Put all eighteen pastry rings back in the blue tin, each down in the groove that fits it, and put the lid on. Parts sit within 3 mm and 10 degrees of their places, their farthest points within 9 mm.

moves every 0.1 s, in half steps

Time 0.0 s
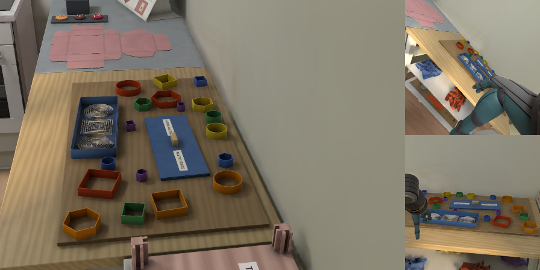C530 R320640569500600500598500520080t513490603i518589604m503590605e255593627

R502500499
B504499500
B514498499
B529495499
B543493498
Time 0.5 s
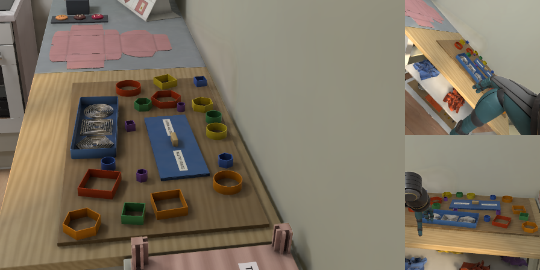C530 R327640569501600500598499520080t513490603i518589604m503590605e260593627

B554491498
B561490497
B565489497
B565489497
B562489497
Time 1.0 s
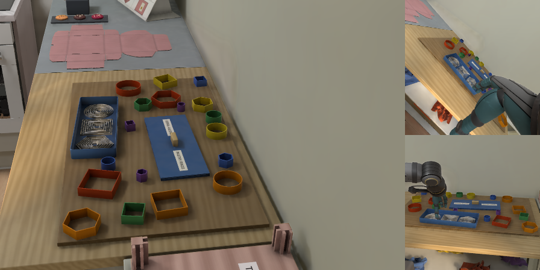C530 R358641569500600500598500519080t513490603i518589604m503590605e290593628

B554491497
B543493498
B529495499
B515497499
hold
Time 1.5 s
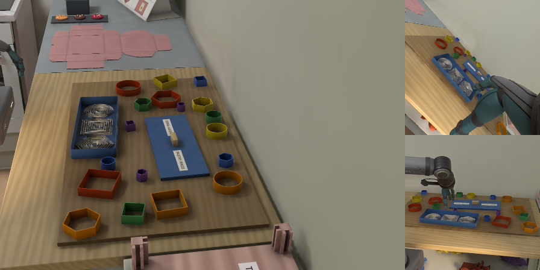C530 R375641569500600500598500519080t513490603i518589604m503590605e310593629

hold
hold
hold
hold
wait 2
R508500499
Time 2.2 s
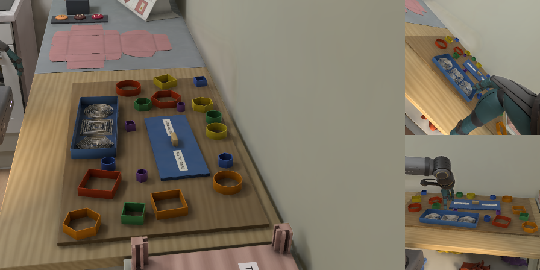C530 R374640569500600500598500519080t513490603i518589604m503590605e310593629

R527502497502502499500
R557506494506504500500e515490465
R594512496510506499500e527486444
R634522506515508499500e543486425
R669534523519510500500e567488419
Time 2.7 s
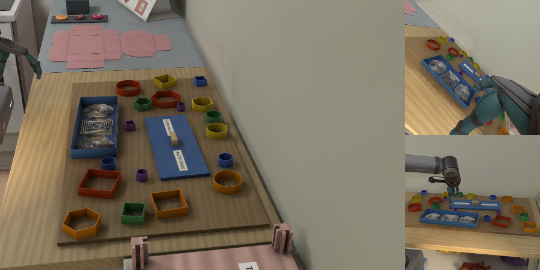C530 R390643569501600506599499515080t513490603i518589604m503590605e314591621

R699546546519514500500e591494421
R713558575520514502500
R716570606520514502500
R702576632517512500500e625522481
R677578647515512499500e618528503
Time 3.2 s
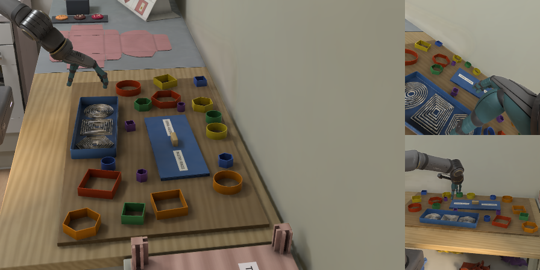C530 R432655587499598520600499506080t513490603i518589604m503590605e336592608

R645574646512510498500e601532521
R609562629508508499500e580528527
R572546595e555522523
R539526556504502499500e529512515
hold
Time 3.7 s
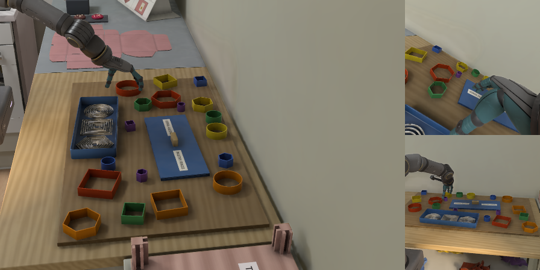C530 R450666609500597524600499502080t513490603i518589604m503590605e352597612

R505502507
hold
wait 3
Rt500497499i500504498m500502499
Rt500490495i500512494m500508496
Rt499484490i500519488m500514491
